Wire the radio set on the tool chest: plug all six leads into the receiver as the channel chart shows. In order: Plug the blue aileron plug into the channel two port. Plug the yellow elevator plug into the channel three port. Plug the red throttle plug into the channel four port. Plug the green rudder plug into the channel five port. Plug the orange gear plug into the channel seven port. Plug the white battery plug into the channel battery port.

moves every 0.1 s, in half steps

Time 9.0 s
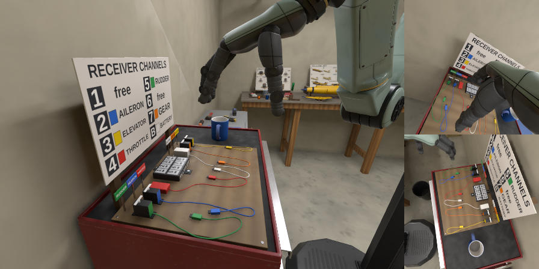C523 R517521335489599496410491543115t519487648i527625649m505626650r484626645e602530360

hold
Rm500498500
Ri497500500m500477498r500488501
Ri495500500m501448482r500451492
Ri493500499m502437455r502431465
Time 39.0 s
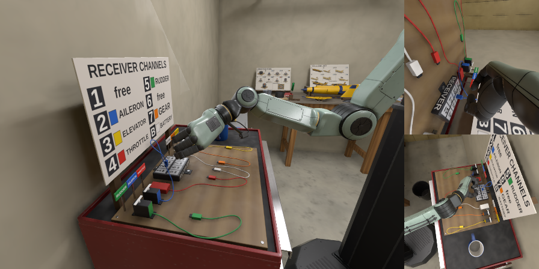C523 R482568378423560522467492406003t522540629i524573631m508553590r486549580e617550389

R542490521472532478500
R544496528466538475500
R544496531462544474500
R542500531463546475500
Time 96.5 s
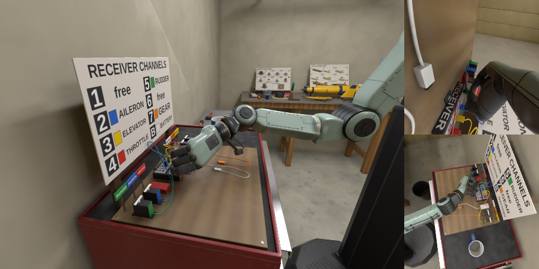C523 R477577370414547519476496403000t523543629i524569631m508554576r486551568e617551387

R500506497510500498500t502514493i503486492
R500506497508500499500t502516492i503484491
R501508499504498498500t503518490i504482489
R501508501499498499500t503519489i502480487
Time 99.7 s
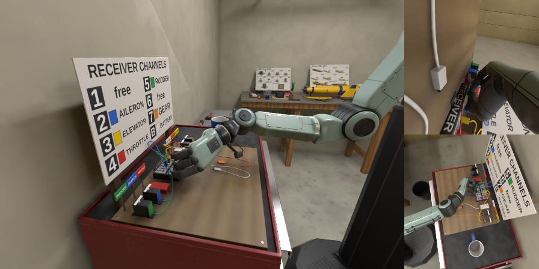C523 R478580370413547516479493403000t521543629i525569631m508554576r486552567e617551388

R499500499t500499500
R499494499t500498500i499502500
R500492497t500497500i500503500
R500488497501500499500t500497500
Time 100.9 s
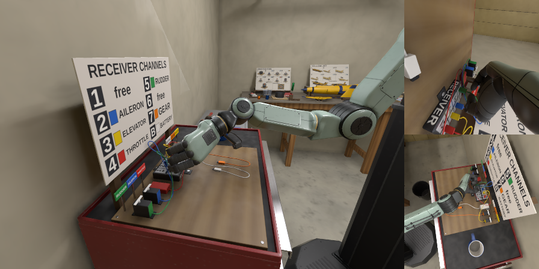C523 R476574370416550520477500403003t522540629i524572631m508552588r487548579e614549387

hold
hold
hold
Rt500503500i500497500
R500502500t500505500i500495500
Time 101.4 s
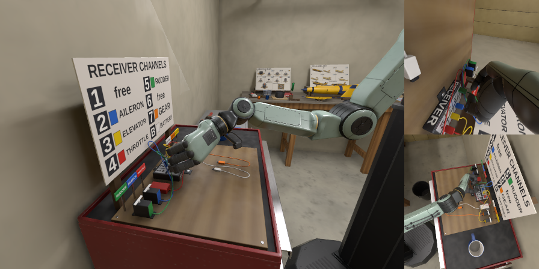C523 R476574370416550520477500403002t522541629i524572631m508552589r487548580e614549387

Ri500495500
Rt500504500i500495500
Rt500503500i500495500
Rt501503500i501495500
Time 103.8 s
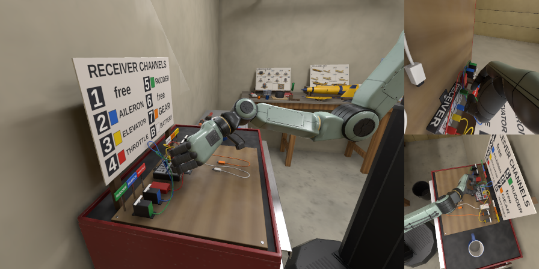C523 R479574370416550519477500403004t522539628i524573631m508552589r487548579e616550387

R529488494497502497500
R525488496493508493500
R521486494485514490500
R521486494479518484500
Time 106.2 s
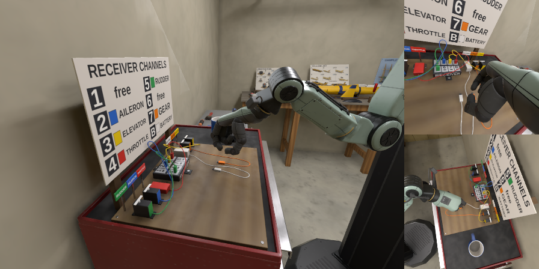C523 R517572381476596486445499584003t522540629i524573631m508552590r487548580e628555380

R525506511492568506500
R523508510495566509500
R523510510496564510500
R525510511499562513500
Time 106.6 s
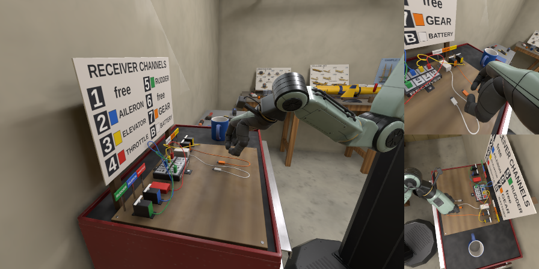C523 R522574385463593497493500600003t522540629i524573631m508552590r487548580e627554376

R522512511501554514500
R516514509501542511500
R512516508502530507500
R506520508503520505500
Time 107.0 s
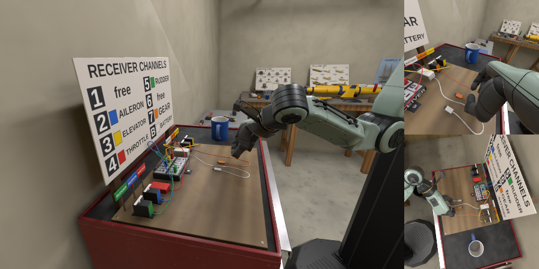C523 R525577388456589510523500597003t522540629i524573631m508552590r487548580e626554374

R496530507500510503500
R490534505
R493520505
R499506501
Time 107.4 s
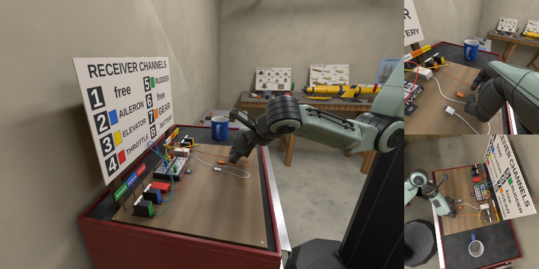C523 R524582389456589511525500597003t522540629i524573631m508552590r487548580e625554374

hold
hold
R483506504t500498500i500502500
R469512508501502501500
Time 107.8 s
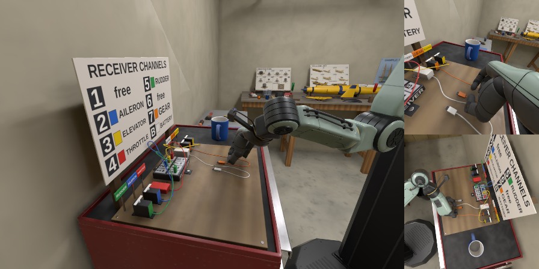C523 R522583389456589511525500597005t522539629i524574631m508552590r487548580e624553374

R471522506t500498500
R478526504500502500500
R489524504
R497518500
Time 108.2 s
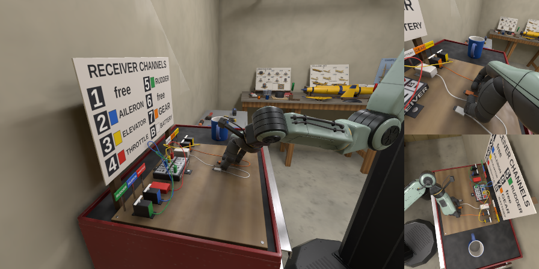C523 R518588390456589512527500596006t522538629i524575631m508552590r487548580e621552374

R503510500
hold
hold
R500504500t499502501i500498500
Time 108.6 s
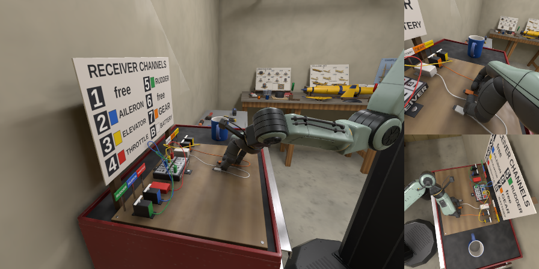C523 R518588390456589512527500596006t523538628i524575631m508552590r487548580e621552374

Rt499505501i500495500
Rt499505500i500495500
Rt499499500i501495500
Ri501495500
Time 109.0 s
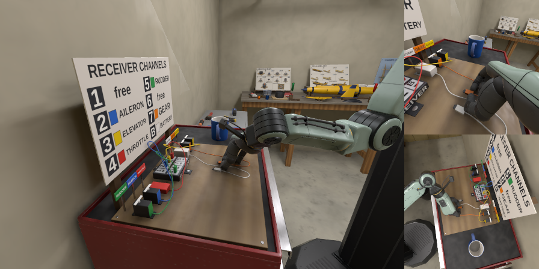C523 R518588390456589512527500596001t523540628i525569631m508552590r487548580e621552374

Rt499500500i500498499
Rt499504499i500497498m500500497r500500498
R500504500t500506499i501496498m500499496r500500496
hold
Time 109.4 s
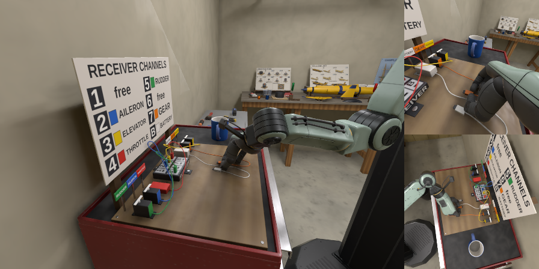C523 R518588390456589512527500596000t523541628i525567631m508552587r487549577e621552374

Rm500500496r500500496
Rm500500496r500500497
Ri500496498m500500496r500500497
Rm500500496r500501497
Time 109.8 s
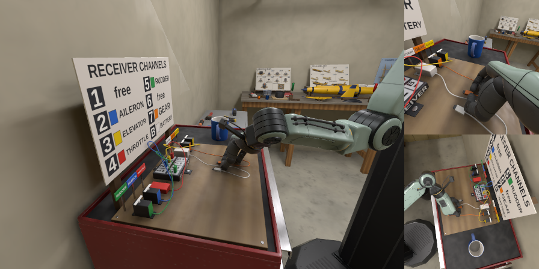C523 R518588390456589512527500596000t523541628i525567631m508552582r487549573e621552374

hold
Rt500505498m500500496r500501497
hold
Rm500501497r500501497
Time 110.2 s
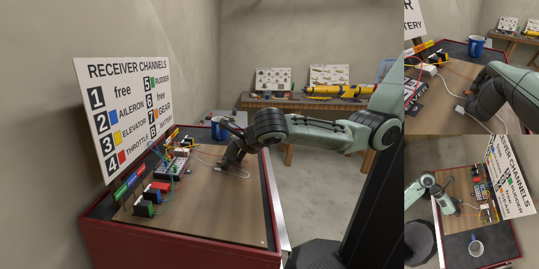C523 R518588390456589512527500596000t523541628i525567631m508552577r487550569e621552374

R501494501
R500480503
R495462503m500501500r500501500
R487452502t500504499i501497498m500501501r500501501
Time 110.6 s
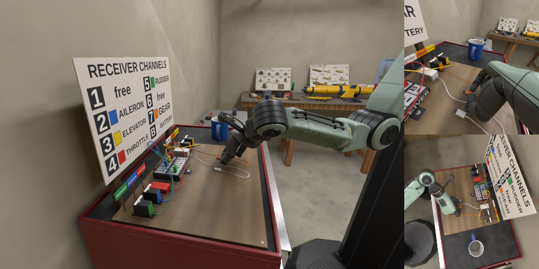C523 R517583390456589512526500596000t523541628i524567631m508554576r487551568e620551374

R479456503m500500502r500500502
R476466506
R482480505m500500502
hold
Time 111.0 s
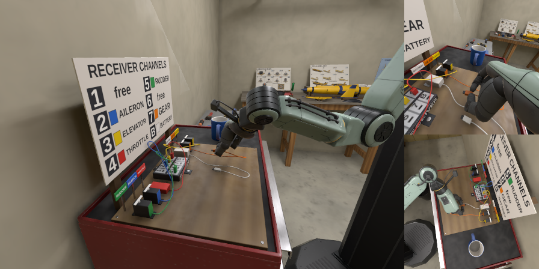C523 R513577391456589512527500596000t522542629i525568631m508554579r487551570e615549373

hold
Rt500502499i500497499m500499501r500499502
R499500499500498500500m500499502
R496496499498488496500r500499502
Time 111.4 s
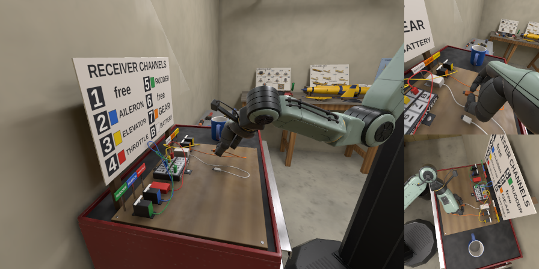C523 R513576391456589511525500597000t522541629i525567631m508553580r487550571e615549373

R493492499498476490500t500503499m500500502
R490490499498464487500
R487490499496456486500
R484488500498446485500
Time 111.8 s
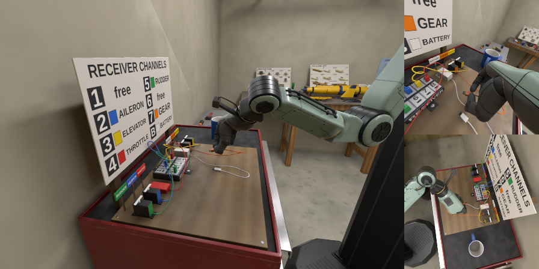C523 R510574390465594497495501600000t522542629i524567631m508553582r487550572e616550376

R483488498499436486500
R483490498502432489500
R483490498504432490500t501504498i501497498m500500499
R481490497505432494500i501496498m500500498r500501499
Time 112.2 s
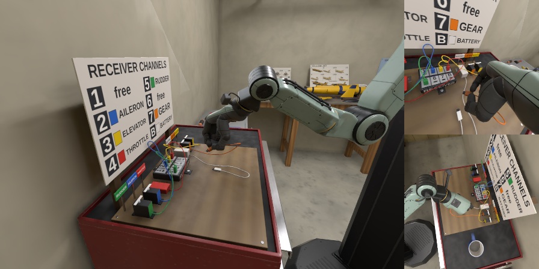C523 R507572389479597485446502584000t522542629i525567631m508553581r487550572e618551381

R480492496508430499500t501505498m500500497r500501498
R481494497511430502500i501495497m500500497r500501497
R483494495514432505500m500501497r500501497
R481494494518432510500t501506497
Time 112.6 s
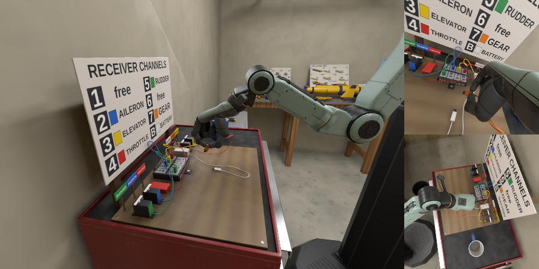C523 R503571388486598486411494545000t522542629i525567631m508553577r487551568e619551385

R481494494519434512500m500501498
R481494494522438514500
R480494493524440518500
R481498491525442520500
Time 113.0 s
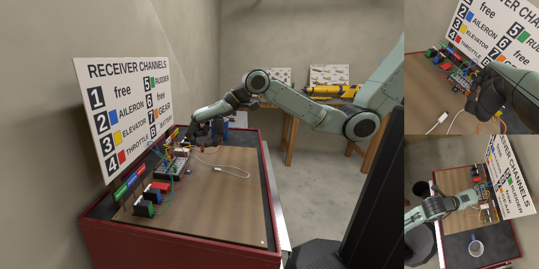C523 R498569387480598496402479496000t522542629i525567631m508554576r487551568e619552389

R483498493528446522500
R483496493530448524500
R481498491531450522500
R481498491533452523500
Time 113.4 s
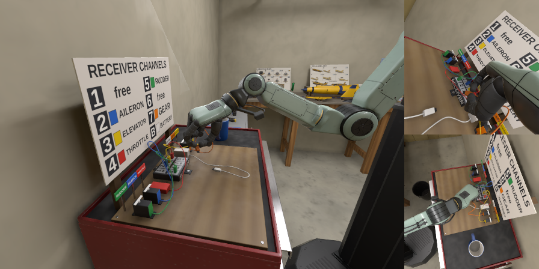C523 R494569386462592508417470453000t522542629i525567631m508554576r487551568e619551390

R481498491534454525500
R481500491534456528500
R481498491534458528500
R483502493533460526500
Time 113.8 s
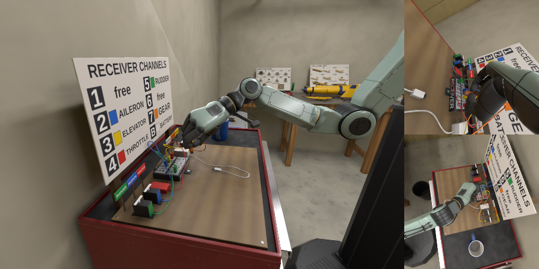C523 R488568384440579515444473422000t522542629i525567631m508554576r487551568e619551391

R483504493531462528500
R481508494530466529500
R483510493527468529500
R487514494524472527500
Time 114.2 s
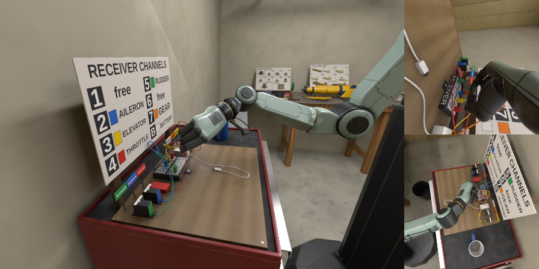C523 R484569382421560513472483406000t522542629i525567631m508554576r487551568e618551392

R491516498520480523500
R496516499515486519500
R499518499511490512500t501504498i500497498
R499520501506494508500t500503499m500499502r500500501
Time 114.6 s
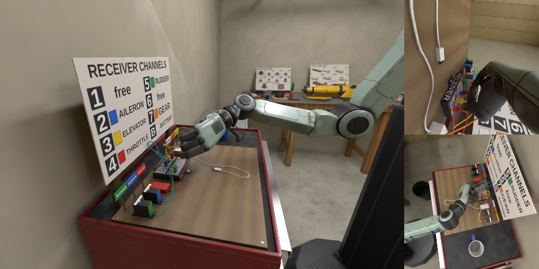C523 R482572382413549510483491402000t523542629i525568631m508554576r487551568e619551393

R499522501503496503500m500499503r500499502
R500518500m500499504r500499503
R499508499m500500503r500499503
hold
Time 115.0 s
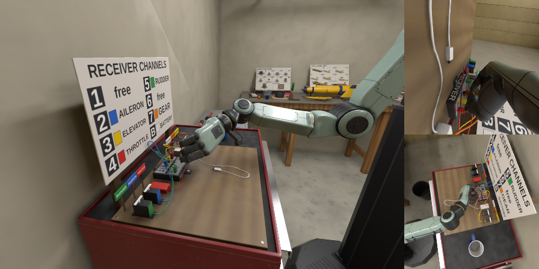C523 R482575382413548510484491402000t522542629i525567631m508553580r487550571e618551393

hold
hold
R496504502494504500500t501504498i501496498m500500502r500500501
R493506502490506499500t501507497i501493497m500500501
R496504502494504500500t501511495i502490495m500500499r500500499
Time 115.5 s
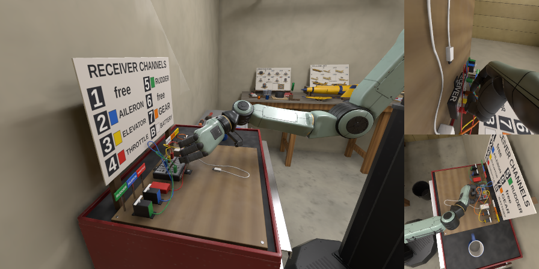C523 R481576382413549510482488402000t522542629i525567631m508553582r487550573e618551393

R499502501499502501500m500500497r500501497
Ri502489494m500500496
Rt502512495r500501497
Rm500501498
